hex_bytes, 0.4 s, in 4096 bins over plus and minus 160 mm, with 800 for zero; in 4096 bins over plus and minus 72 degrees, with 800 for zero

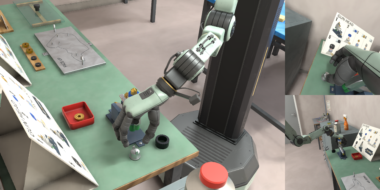R 14 671 688, -12 98 -18, -95 -16 -26, 43, tips 19 25 149, 31 87 150, 8 88 150, -14 48 80. Base. Camera 747, 3 60 80, 100 -5 0

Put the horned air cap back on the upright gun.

7F97FC8648CB75C7909F4800800800800800800800800800800800800800800800
